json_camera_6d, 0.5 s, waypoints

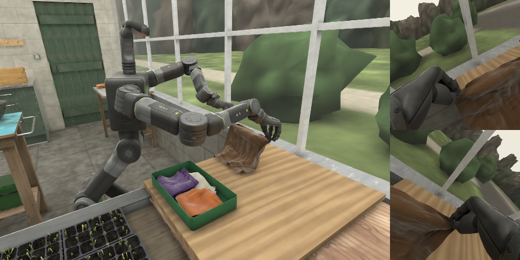R 355 35 1094, 22 87 43, 88 -37 29, 0, tips 13 41 125, 22 50 126, 3 51 125, -12 47 122, -27 49 109. L 214 -51 1293, 36 92 16, -86 39 -32, 0, tips 12 -39 125, 21 -46 124, 4 -49 127, -13 -47 122, -28 -49 109. Base. Camera 1379, -4 -93 -36
{"right": {"position": [0.355, 0.035, 1.094], "rotation": [-0.411, -0.318, 0.854, 0.884, -0.366, 0.289], "gripper": 0.000, "thumb": [0.013, 0.041, 0.125], "index": [0.022, 0.050, 0.126], "middle": [0.003, 0.051, 0.125], "ring": [-0.012, 0.047, 0.122], "little": [-0.027, 0.049, 0.109]}, "left": {"position": [0.214, -0.051, 1.293], "rotation": [0.354, 0.020, -0.935, -0.864, 0.390, -0.319], "gripper": 0.000, "thumb": [0.012, -0.039, 0.125], "index": [0.021, -0.046, 0.124], "middle": [0.004, -0.049, 0.127], "ring": [-0.013, -0.047, 0.122], "little": [-0.028, -0.049, 0.109]}, "base": [0.000, 0.000, 0.000]}

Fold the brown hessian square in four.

{"right": {"position": [0.389, 0.049, 1.125], "rotation": [-0.411, -0.322, 0.853, 0.894, -0.325, 0.309], "gripper": 0.000, "thumb": [0.016, 0.055, 0.120], "index": [0.021, 0.042, 0.123], "middle": [0.004, 0.048, 0.124], "ring": [-0.013, 0.047, 0.122], "little": [-0.027, 0.049, 0.109]}, "left": {"position": [0.252, -0.036, 1.326], "rotation": [0.374, 0.020, -0.927, -0.872, 0.347, -0.344], "gripper": 0.000, "thumb": [0.016, -0.052, 0.121], "index": [0.020, -0.043, 0.123], "middle": [0.005, -0.043, 0.123], "ring": [-0.013, -0.047, 0.122], "little": [-0.028, -0.049, 0.109]}, "base": [0.000, 0.000, 0.000]}
